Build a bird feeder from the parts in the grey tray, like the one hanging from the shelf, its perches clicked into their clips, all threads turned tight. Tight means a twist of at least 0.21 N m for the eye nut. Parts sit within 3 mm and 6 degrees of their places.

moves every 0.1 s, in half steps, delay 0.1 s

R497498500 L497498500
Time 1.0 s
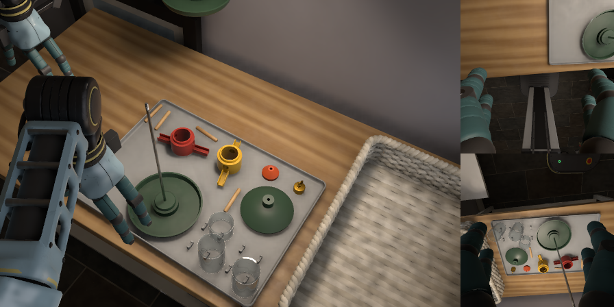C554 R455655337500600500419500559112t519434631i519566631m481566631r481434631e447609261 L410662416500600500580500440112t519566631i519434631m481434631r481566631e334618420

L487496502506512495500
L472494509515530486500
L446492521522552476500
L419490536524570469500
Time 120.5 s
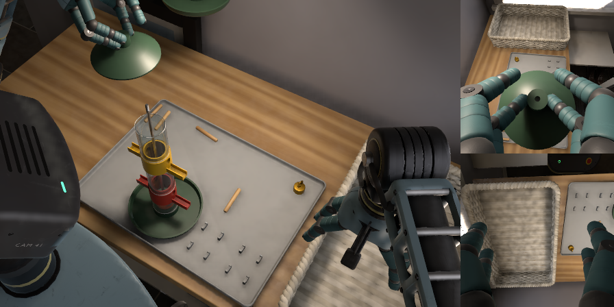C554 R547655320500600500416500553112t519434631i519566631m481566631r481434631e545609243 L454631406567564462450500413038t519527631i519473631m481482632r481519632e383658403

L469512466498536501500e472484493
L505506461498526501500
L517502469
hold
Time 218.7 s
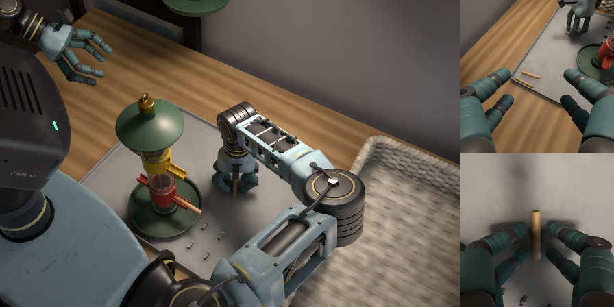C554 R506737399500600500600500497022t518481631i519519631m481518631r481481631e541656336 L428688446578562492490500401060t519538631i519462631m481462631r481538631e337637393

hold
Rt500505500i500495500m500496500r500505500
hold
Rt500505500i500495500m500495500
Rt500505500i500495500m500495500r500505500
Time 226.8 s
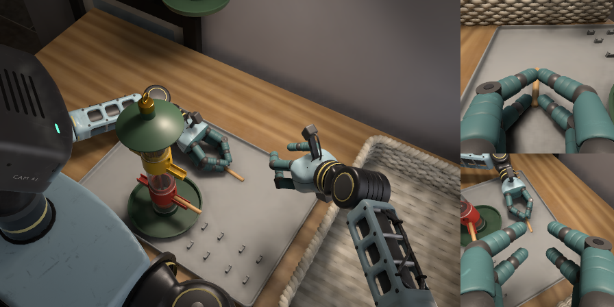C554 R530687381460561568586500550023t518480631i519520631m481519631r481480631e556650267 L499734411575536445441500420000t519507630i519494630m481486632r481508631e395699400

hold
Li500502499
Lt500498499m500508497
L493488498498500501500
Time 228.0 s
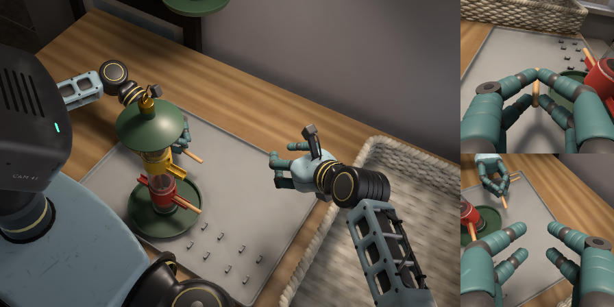C554 R529687381460561568586500551023t518480631i519520631m481519631r481480631e556650267 L471718415573537442444483419000t519507630i519493630m481487632r481508632e372693402

L339456484484490515500
L348472472481490515500
L364490460477492513500
L396504456477494510500
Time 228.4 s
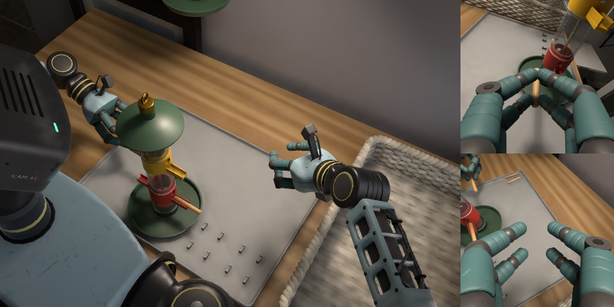C554 R529687381460561568586500551023t518480631i519520631m481519631r481480631e556650267 L445712412573538444452470417000t519507630i519493630m481487632r481508632e348678397

L436512458479496509500
L469510469485498507500
L487506482
L494502492496500501500
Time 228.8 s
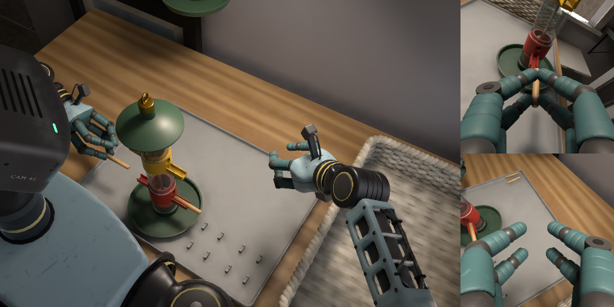C554 R529687381460561568586500550023t518480631i519520631m481519631r481480631e556650267 L434713406573535442456459420000t519507630i519493630m481487632r481508632e338665394

hold
hold
hold
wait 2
L500500497
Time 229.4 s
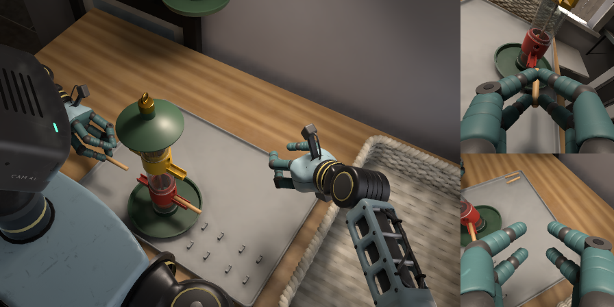C554 R529687381460561568586500550023t518480631i519520631m481519631r481480631e556650267 L433713405573534441456458421000t519507630i519493630m481487632r481508632e338664394

hold
hold
hold
L531502481
L560504467500498500500
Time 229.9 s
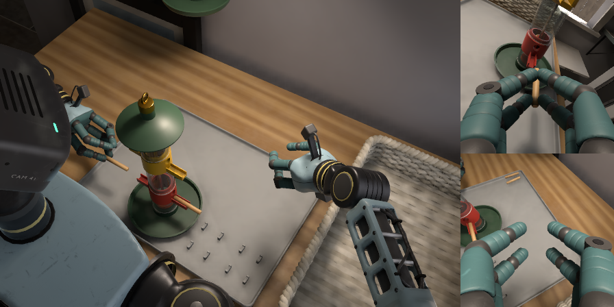C554 R529687381460561568586500550023t518480631i519520631m481519631r481480631e556650267 L434713405573534441456458421000t519507630i519493630m481487632r481508632e338664394

L573512460e524556502
L566518465501496502500
L545518476
L523514485
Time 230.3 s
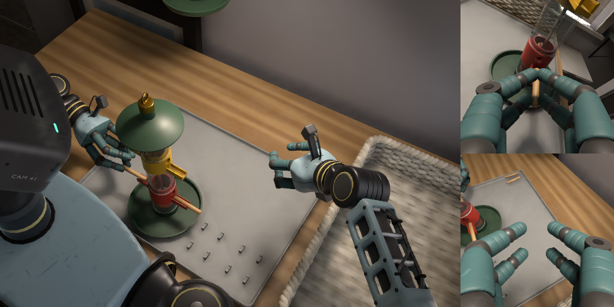C554 R529687381460561568586500550023t518480631i519520631m481519631r481480631e556650267 L445716399574535442457457420000t519507630i519493630m481487632r481508632e342673394

L510510493
L502508496
L500506497
hold
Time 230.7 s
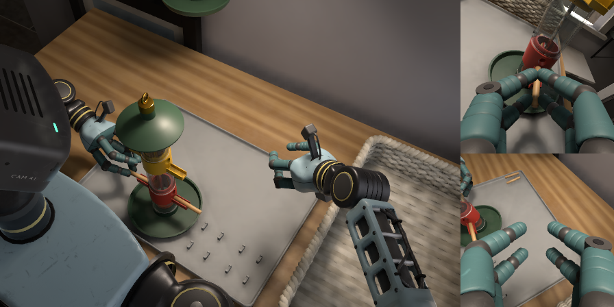C554 R529687381460561568586500550023t518480631i519520631m481519631r481480631e556650267 L447718398574535443458458420000t519507630i519493630m481487632r481508632e343676394

hold
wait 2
Lt500502500i500499500m500504498r500498498
Lt500509501i500491501m500497499r500507500
L499498498t500513501i500486501m500493499r500512500
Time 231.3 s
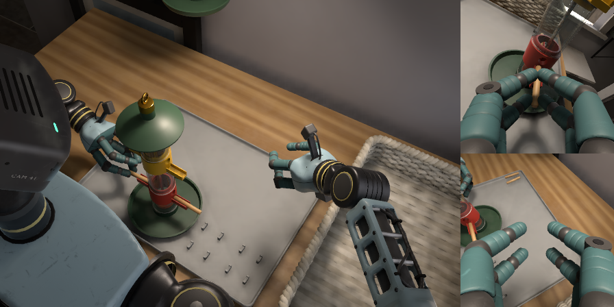C554 R529687381460561568586500550023t518480631i519520631m481519631r481480631e556650267 L447718398574535443458458420000t519508630i519493630m481487632r481509631e343676393

Lt500512500m500492499r500513500
L499498498t500507500i500492500r500508500
Lm500497500
hold
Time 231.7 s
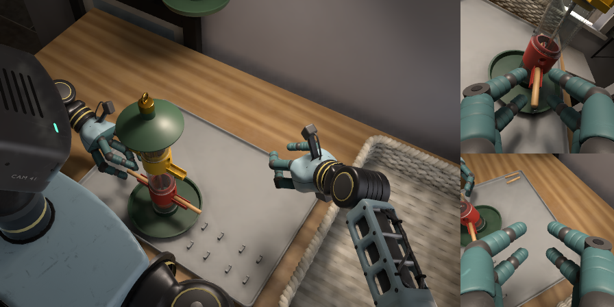C554 R529687381460561568586500550023t518480631i519520631m481519631r481480631e556650267 L448718398574535443458458420025t519521631i519480631m481479631r481521631e343676393

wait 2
L507492500499502498500
L519488498499504498500
L536490498500508497500
L549496495500512500500
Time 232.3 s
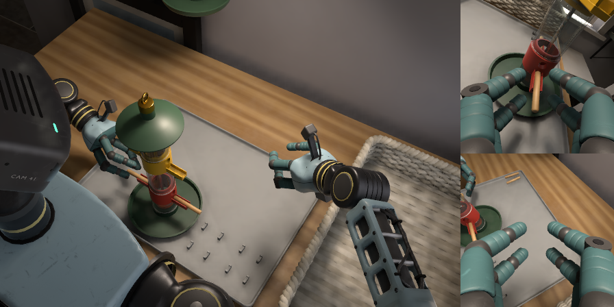C554 R529687381460561568586500550023t518480631i519520631m481519631r481480631e556650267 L449717398573534441457457421026t519521631i519479631m481479631r481521631e344677394

L552504496500512500500
L545508496500510500500
L528512497
L512514499
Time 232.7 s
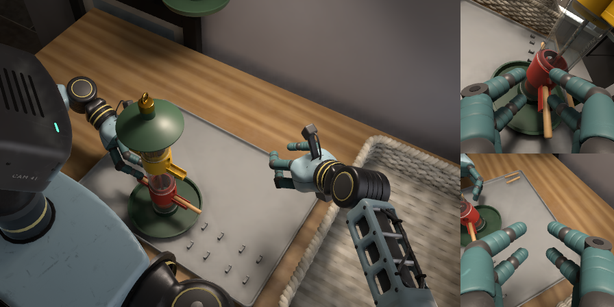C554 R529687381460561568586500550023t518480631i519520631m481519631r481480631e556650267 L458718397569534436451457424026t519521631i519479631m481479631r481521631e352685396

L502514499
L500514500
hold
hold
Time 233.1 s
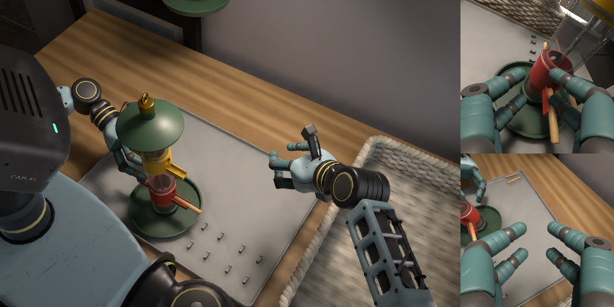C554 R529687381460561568586500550023t518480631i519520631m481519631r481480631e556650267 L459719398569534436451457424026t519521631i519479631m481479631r481524632e355687397

L498510497r500495499
hold
Lr500493499
Lr500493499
L498498497r500492499
L495480496
